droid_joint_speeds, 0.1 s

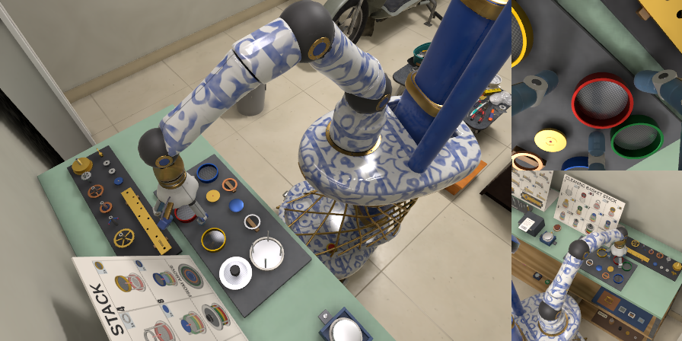R joints -19 37 -9 86 6 57 63, 569 118 29, 0 0 -100, 58 -81 0, 77, tips 0 -47 146, 40 23 147, -40 23 146. Torso joints 470. Camera 484 521 737, -13 -55 -83, -96 27 -3

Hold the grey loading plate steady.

[-0.01, 0.06, -0.08, -0.09, 0.08, 0.04, 0.28, 0.46, 0.000, 0.000, 0.000, 0.000, 0.000, 0.000, 0.000, 0.000, 0.000, 0.000]
